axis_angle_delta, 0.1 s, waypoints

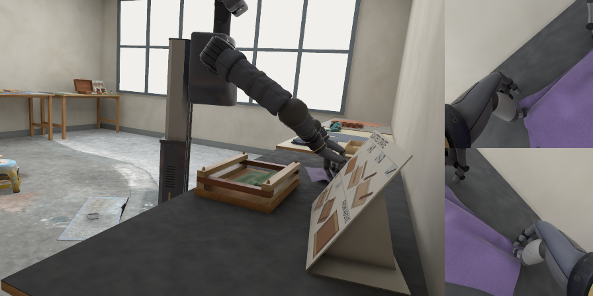R 565 -57 818, 13 -3 -99, 99 -9 14, 0, tips 15 38 123, 20 53 124, 7 45 63, -10 43 56, -22 41 51. L 624 153 821, 13 -4 -99, -94 32 -14, 22, tips 15 -21 124, 15 -73 126, 6 -44 72, -10 -41 64, -22 -39 59. Base. Camera 198 -1388 1160, -8 98 -19, 99 9 8

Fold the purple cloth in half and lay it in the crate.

right position: 0.0 0.0 0.0; gripper: 0.1; thumb: 0.2 1.5 -0.6; index: 0.0 -1.4 -0.6; middle: 0.0 0.0 0.0; ring: 0.0 0.0 0.0; little: 0.0 0.0 0.0
left position: 0.6 -0.2 0.2; rotation: 0.70 0.17 -0.69 0.7; gripper: 2.3; thumb: 0.0 0.0 0.0; index: 0.1 0.0 0.0; middle: 0.0 0.0 0.0; ring: 0.0 0.0 0.1; little: 0.0 0.0 0.0
base: 0.0 0.0 0.0
